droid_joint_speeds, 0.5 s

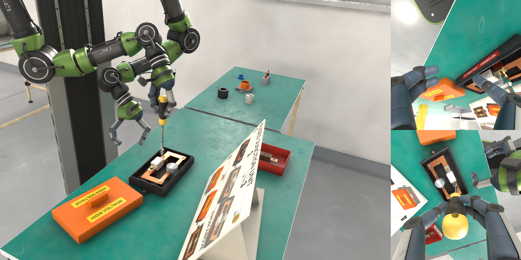R joints -69 8 104 -31 -87 -131, 299 188 230, -1 0 -100, -97 -25 1, 22, tips 0 -22 145, 12 15 146, -12 19 145. L joints -78 -32 110 -40 -100 -27, 225 94 80, 37 -17 -91, 42 91 0, 59, tips 0 39 137, 12 -38 138, -12 -37 138. Torso joints 838. Base. Camera 1154 -188 685, -75 44 -49, 48 87 6

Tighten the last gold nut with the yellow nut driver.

[0.01, -0.02, -0.03, 0.04, 0.07, -0.03, 0.95, 0.000, 0.000, 0.000, 0.000, 0.000, 0.000, 0.000, 0.000, 0.000, 0.00, 0.00, 0.00, 0.00, 0.00, 0.00, 0.53, 0.000, 0.000, 0.000, 0.000, 0.000, 0.000, 0.000, 0.000, 0.000, 0.000, 0.000, 0.000, 0.000]
